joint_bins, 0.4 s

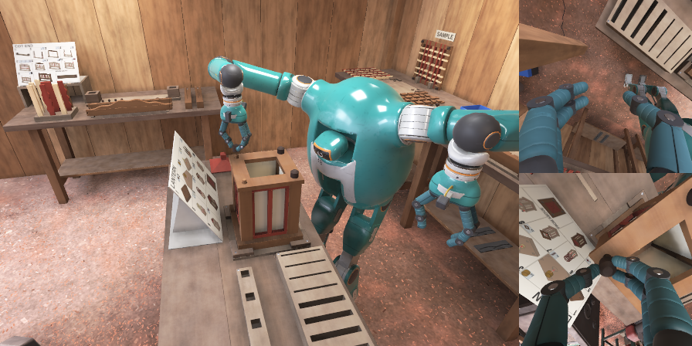R joints 104 76 -65 116 109 -97 -50, 407 -212 276, -1 0 -100, -44 90 1, 15, tips 0 -15 144, 12 17 145, -12 16 146. L joints 128 113 -99 113 -71 98 -63, 352 440 292, -1 0 -100, 1 -100 0, 49, tips 0 34 145, 12 -33 146, -12 -32 146. Torso joints 455. Base. Camera 989 567 766, -56 -63 -53, -75 67 -1

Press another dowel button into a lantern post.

124 129 128 130 126 132 127 1 128 128 128 128 128 128 128 128 128 128 128 128 128 128 128 128 100 128 128 128 128 128 128 128 128 128 128 128 128 128
